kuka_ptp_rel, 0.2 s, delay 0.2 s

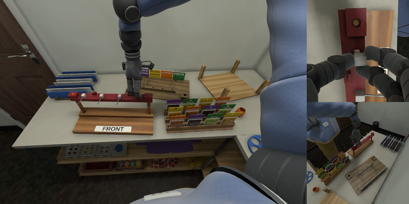R joints 124 32 -115 124 -68 24 26, 597 -99 206, -7 2 -100, -90 43 7, 6, tips 0 -16 176, 15 19 178, -15 7 177. Torso joints 640. Base. Camera 132 -30 635, 64 -21 -74, -32 -95 0

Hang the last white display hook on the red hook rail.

PTP_REL {A1 -0.84, A2 -0.13, A3 -0.22, A4 0.11, A5 0.27, A6 -0.99, A7 0.18}
GRIP(0.0)
